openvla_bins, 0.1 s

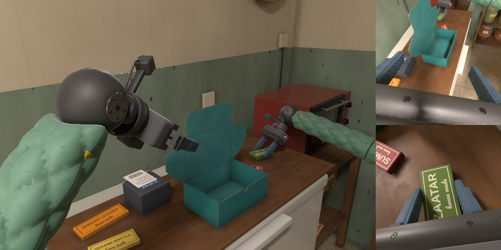R 322 118 1260, -62 79 -3, -43 -30 85, 55. L -37 11 557, 41 20 89, 77 45 -45, 110. Base. Camera 594, -3 -94 -35

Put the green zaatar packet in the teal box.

123 123 113 128 124 129 123 128 128 128 128 128 128 255 128 128 128
